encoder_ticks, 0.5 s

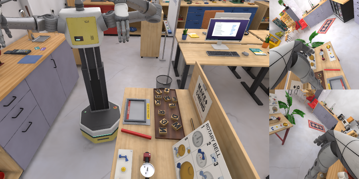R joints 80 75 -32 94 -100 99 -146, 595 -314 1485, 0 0 -100, 100 0 0, 104, tips 9 -10 133, 25 112 135, 7 113 135, -11 113 131. L joints 87 67 -46 113 79 -98 63, 631 233 1481, 0 0 -100, -100 0 0, 104, tips 9 10 133, 25 -112 135, 6 -113 135, -11 -113 131. Torso joints 913. Base. Camera 1452 140 1776, -77 16 -62, 20 98 0
2955,2904,1681,3115,908,3176,382,104,9,-10,133,25,112,135,7,113,135,-11,113,131,3042,2814,1525,3339,2946,935,2762,104,9,10,133,25,-112,135,6,-113,135,-11,-113,131,913,0,0,2048

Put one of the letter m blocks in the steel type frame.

2956,2903,1681,3115,908,3177,383,104,9,-10,133,25,112,135,7,113,135,-11,113,131,3042,2814,1525,3338,2947,935,2761,104,9,10,133,25,-112,135,6,-113,135,-11,-113,131,913,110,-70,2172
